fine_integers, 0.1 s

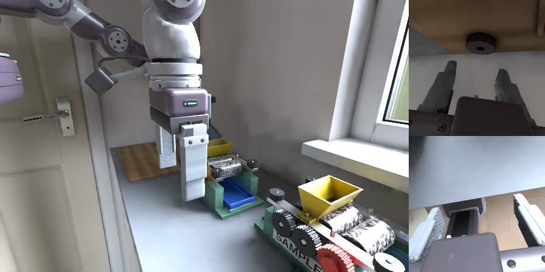R 376 -211 167, 0 1 -100, 0 -100 -1, 94. L 695 187 62, 59 -35 -72, 50 86 0, 53. Base. Camera 281 -470 304, 45 85 -28, 88 -47 0
37562,-21052,16701,-31332,55,10,9400,69533,18714,6156,6228,23138,-2536,5319,0,0,0

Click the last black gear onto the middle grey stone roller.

37555,-21068,16694,-31321,53,18,9400,69643,18803,5963,6194,23088,-2545,5319,20,-2,0
